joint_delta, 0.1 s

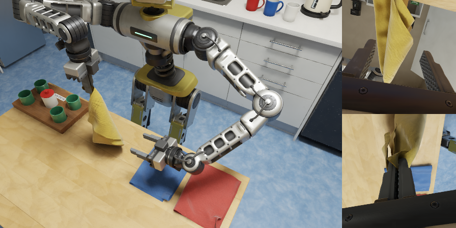R joints 111 22 -88 102 -69 95 161, 379 -35 1124, 0 0 -100, -99 -17 0, 2. L joints 59 67 -93 99 -8 54 -119, 377 151 951, 0 -99 -16, 100 0 0, 66. Torso joints 445. Base. Camera 807 524 1691, -60 -35 -72, -51 86 1

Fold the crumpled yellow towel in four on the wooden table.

R495500508499496507437498 L506506505509503502510500 B500500500
